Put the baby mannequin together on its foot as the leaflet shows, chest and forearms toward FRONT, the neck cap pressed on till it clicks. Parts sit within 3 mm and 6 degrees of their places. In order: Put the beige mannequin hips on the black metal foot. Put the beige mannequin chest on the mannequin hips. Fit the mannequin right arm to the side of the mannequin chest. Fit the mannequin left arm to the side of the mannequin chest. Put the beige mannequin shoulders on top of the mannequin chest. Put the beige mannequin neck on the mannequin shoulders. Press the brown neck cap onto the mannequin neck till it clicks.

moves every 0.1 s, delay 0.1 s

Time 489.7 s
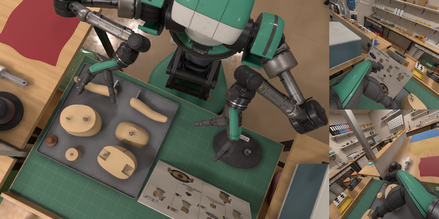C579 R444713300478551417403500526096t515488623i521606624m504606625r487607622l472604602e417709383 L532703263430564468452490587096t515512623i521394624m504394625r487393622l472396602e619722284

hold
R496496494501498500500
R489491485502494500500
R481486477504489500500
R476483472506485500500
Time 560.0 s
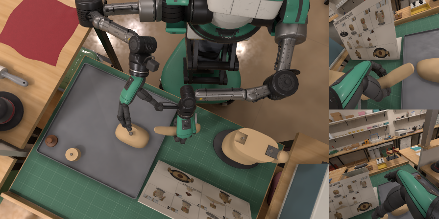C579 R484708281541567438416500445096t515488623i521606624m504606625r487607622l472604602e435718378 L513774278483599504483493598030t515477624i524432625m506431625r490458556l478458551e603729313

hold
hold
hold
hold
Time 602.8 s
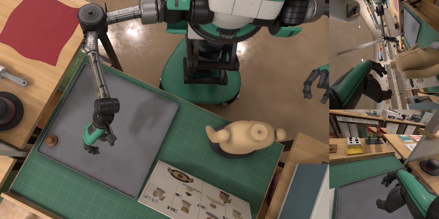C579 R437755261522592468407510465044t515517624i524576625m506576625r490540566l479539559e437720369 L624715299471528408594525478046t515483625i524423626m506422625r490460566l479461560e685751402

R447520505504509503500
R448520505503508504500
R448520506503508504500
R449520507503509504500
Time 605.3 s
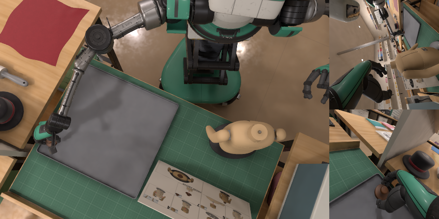C579 R378789269500598479400500500044t515517624i524576625m506576625r490540566l479539559e442728355 L624715299471528408594525478046t515483625i524423626m506422625r490460566l479461560e685751402

R500500500
R497500502
R497500502
hold
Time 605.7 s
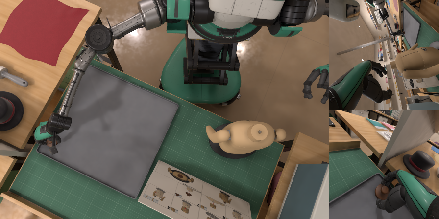C579 R378789269500598479400500499044t515517624i524576625m506576625r490540566l479539559e442728355 L624715299471528408594525478046t515483625i524423626m506422625r490460566l479461560e685751402

hold
Rt500503500i500497500m500498500
Rt500505500i500495500m500495500
Ri500495500
Rt500504500i500495500m500495500
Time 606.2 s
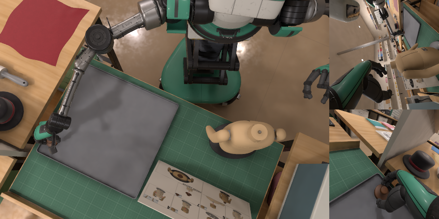C579 R378789270500598479400500500040t515519624i524574625m506574625r490540566l479539559e442728355 L624715299471528408594525478046t515483625i524423626m506422625r490460566l479461560e685751402

Rt500504500i500495500m500496500
Ri500495500m500496500
Rt500504500i500495500m500495500
Rt500504500i500495500m500495500
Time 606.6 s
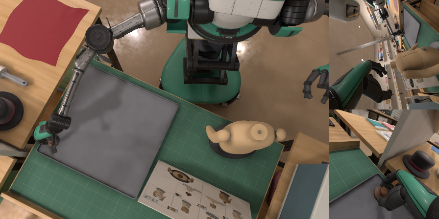C579 R378789270500598479400500500029t515524624i524568625m506569625r490540566l479539559e442728355 L624715299471528408594525478046t515483625i524423626m506422625r490460566l479461560e685751402

Rt500504500i500495500m500495500
Rt500504500i500495500m500495500
Rt500499500i500495500m501500500
Ri500494500m500501500
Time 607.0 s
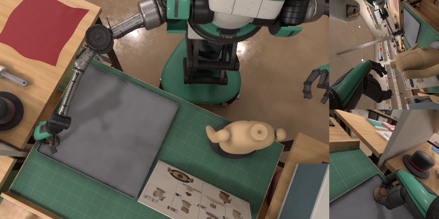C579 R378789270500598479400500500020t515527625i524561626m506564626r490540566l479539559e442728355 L624715299471528408594525478046t515483625i524423626m506422625r490460566l479461560e685751402

Rt500505499i500499499m500498499r500500499
Rt500510498i499497498m500495498r500500497l500500498
Rt500508499i499499499m500495499
R500499500t500508498i499497499m500495498r500500497l501500497
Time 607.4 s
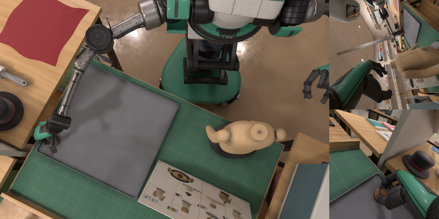C579 R378789270500598479400500500018t516528624i524559625m506564625r490541565l479539558e442728355 L624715299471528408594525478046t515483625i524423626m506422625r490460566l479461560e685751402

R499495500r500500497
R499489500m500494498l501501498
R500480500t500508498r500500497l500500498e499490504
R500474500l500500498
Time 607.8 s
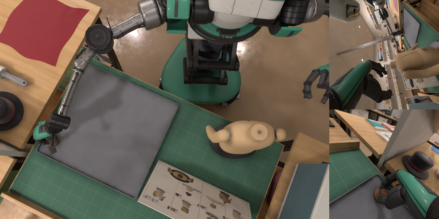C579 R378787270500598479400500500017t516529624i523558625m507564625r491540562l479540556e442728356 L624715299471528408594525478046t515483625i524423626m506422625r490460566l479461560e685751402

R500474500r499500497l500500498
R500479500t500509498m499494498l500501498
R500488500r500501497l500501498
R500495500r500501498l500501498
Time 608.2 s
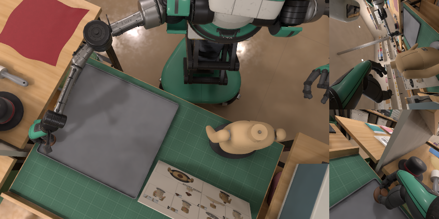C579 R378777270500598479400500500017t516529624i523558625m506564625r490540559l479540553e441724357 L624715299471528408594525478046t515483625i524423626m506422625r490460566l479461560e685751402

Ri500497499
Rt500509498r500501499l500501499
R502498500m500493497
R510493499499498500500t500510497i499497499r500501499
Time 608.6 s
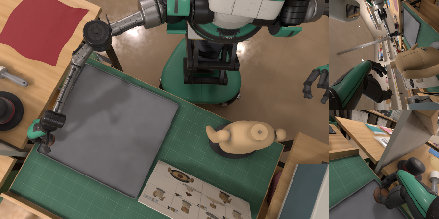C579 R378776270500598479400500500017t516529624i524558625m506564626r490542557l478542551e441724357 L624715299471528408594525478046t515483625i524423626m506422625r490460566l479461560e685751402

R519486498499496500500r499501499
R531477497500494500500
R542471495500493500500
R547468494500492500500
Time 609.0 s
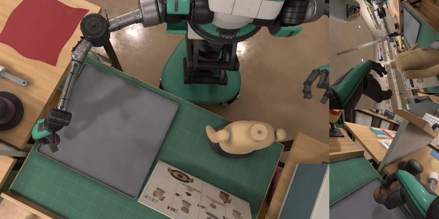C579 R390768268501597478400499492017t516529624i523558625m506563625r490542556l478542551e439722363 L624715299471528408594525478046t515483625i524423626m506422625r490460566l479461560e685751402

R548468495500491499500
R548469495500491499500
R549470496500491499500
R549471496500491500500e500491501
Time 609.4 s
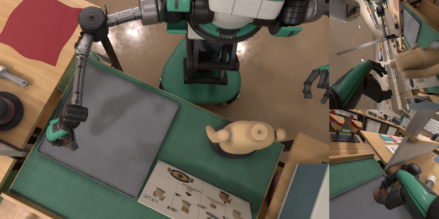C579 R410756266504597478402499480017t516529624i523558625m506563625r490542556l478542551e438720367 L624715299471528408594525478046t515483625i524423626m506422625r490460566l479461560e685751402

R549471496500491500500
R550472496501490499500
R550474497501490499500t499510497r500501500
R551473496500490500500
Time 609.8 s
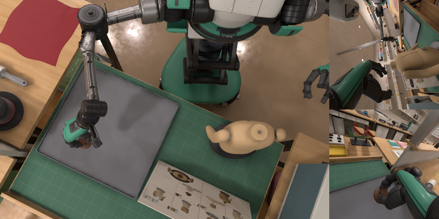C579 R430744265507597478405499467017t516529624i523558625m506563625r490543556l478542551e438717366 L624715300471528408594525478046t515483625i524423626m506422625r490460566l479461560e685751403

R551474497500490500500e505489491 Le501500500
R551475498500490500500e506488489
R551475498500490500500e507488488
R552475498500490499500e509486485
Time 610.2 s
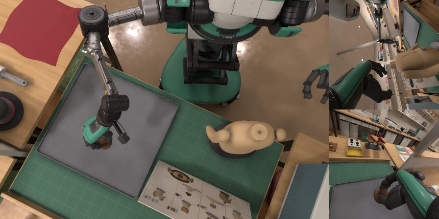C579 R448735263509597479410498456017t515529624i523558625m506564625r490543556l478542551e440714363 L624715299471528408594525478046t515483625i524423626m506422625r490460566l479461560e685751402

R552476498500490499500e510485485
R552477499500490500500
R553479500500489500500
R553479500500489500500
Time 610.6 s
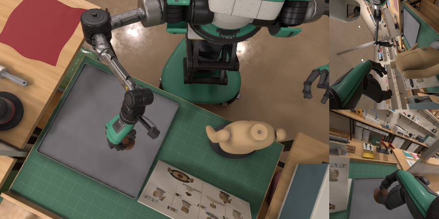C579 R473724263512597480418498442017t515529624i523558625m506564625r490543556l478542551e445707355 L624715299471528408594525478046t515483625i524423626m506422625r490460566l479461560e685751402

R553480500500489500500
R553481501500489500500e517483483
R554482501500489500500e519482483
R554483501500489501500e521482483
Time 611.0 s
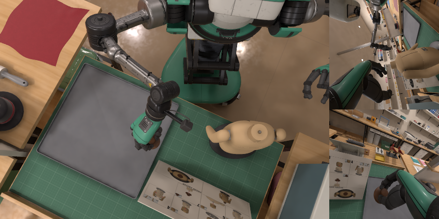C579 R492717263514597482427498432017t515529624i523558625m506564625r490543556l478542551e450702349 L624715299471528408594525478046t515483625i524423626m506422625r490460566l479461560e685751402

R554485502500488501500t499510498i500498500m500492497
R554485503500488500500
R555486503500488500500
R555487503500488500500e528486483
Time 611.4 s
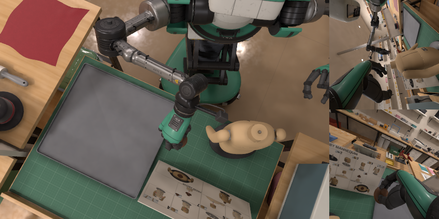C579 R518710264515598485441497419017t515529624i524558625m506564625r490543556l478542551e462695340 L624715299471528408594525478046t515483625i524423626m506422625r490460566l479461560e685751402

R555488504500488500500e529485485
R556490505500488501500e530487486
R556491505500488501500e532488486
R556493505501487500500
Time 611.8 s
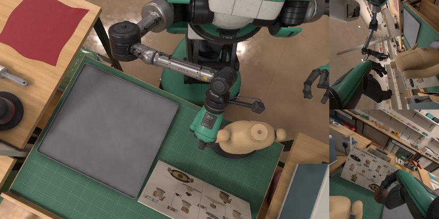C579 R541706265516598488456496410017t515529624i524558625m506564625r490543556l478542551e474689334 L624715299471528408594525478046t515483625i524423626m506422625r490460566l479461560e685751402

R556492506500487500500
R556495507500487501500
R555496507500487501500e535494491
R547498506500489500500e530495494
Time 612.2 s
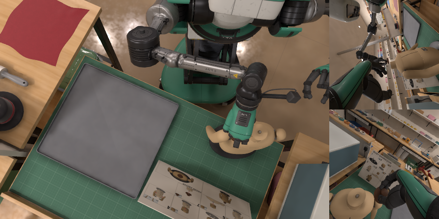C579 R564704268516598492473496404017t515529624i524558625m506564625r490543556l478542551e489686329 L624715299471528408594525478046t515483625i524423626m506422625r490460566l479461560e685751402

R537499505500491500500e524497496
R526499504500494500500
R517499503500496500500
R508499502t501511497
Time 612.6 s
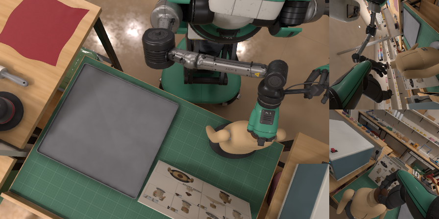C579 R576703270516598494482496402017t515529624i524558625m506564625r490543556l478542551e498685328 L624715299471528408594525478046t515483625i524423626m506422625r490460566l479461560e685751402

R502500501500499499500
hold
hold
hold
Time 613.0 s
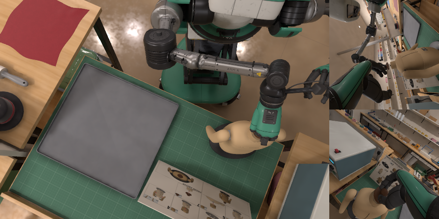C579 R576704270517598494483497401017t515529624i524558625m506564625r490543556l478542551e498686328 L624715299471528408594525478046t515483625i524423626m506422625r490460566l479461560e685751402

R500502499
R500505499499500499500
R500507499
R500506500
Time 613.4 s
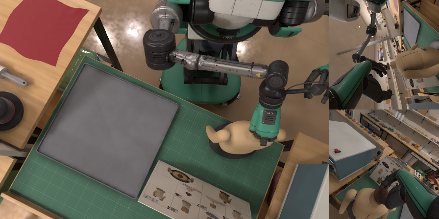C579 R577705269518598493483496401017t515529624i524558625m506564625r490543556l478542551e497687327 L624715299471528408594525478046t515483625i524423626m506422625r490460566l479461560e685751402

R500506500
R500507500
R500507500
R499506500
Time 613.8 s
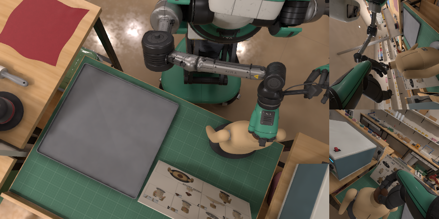C579 R577708269518598493483496401017t515529624i524558625m506564625r490543556l478542551e496687327 L624715299471528408594525478046t515483625i524423626m506422625r490460566l479461560e685751402

R499507500m499491496
R500509500
R500510500
R500510500
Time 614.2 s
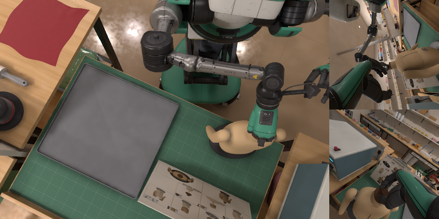C579 R577709269518598492483495402016t516529624i524558625m506563624r490543556l478542551e495688326 L624715300471528408594525478046t515483625i524423626m506422625r490460566l479461560e685751402

R500510500
R500510499
Ri499497498m500494499
hold
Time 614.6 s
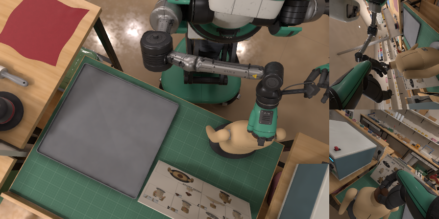C579 R577709270519598492483495402016t516530624i524558625m506563624r490543556l478542551e495688326 L624715300471528408594525478046t515483625i524423626m506422625r490460566l479461560e685751402

hold
R500504499
R500498499
R500494499
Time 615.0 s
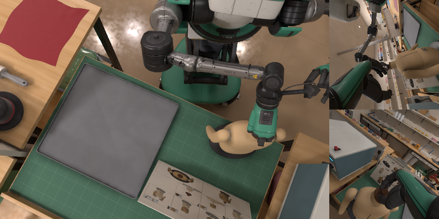C579 R577709270518598493483496401016t516530624i524558624m506563624r490543556l478542551e495688326 L624715300471528408594525478046t515483625i524423626m506422625r490460566l479461560e685751402

R500491500
hold
R500496501
hold
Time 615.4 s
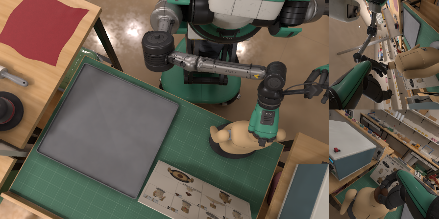C579 R577707269518598493483496401016t516530624i523558624m506564625r490543556l478542551e496688327 L624715300471528408594525478046t515483625i524423626m506422625r490460566l479461560e685751402

hold
R501503500500500503500e504496502
R502505500500500504500
R503506500499500503500
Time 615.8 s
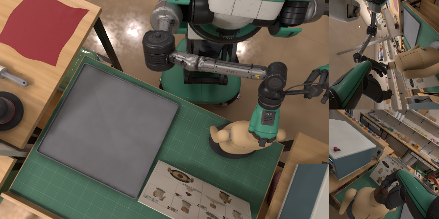C579 R577707269516599493483496401016t516530624i523558624m506564625r490543556l478542551e497687327 L624715299471528408594525478046t515483625i524423626m506422625r490460566l479461560e685751402

R501506500
Rt501510497m500492497
hold
hold
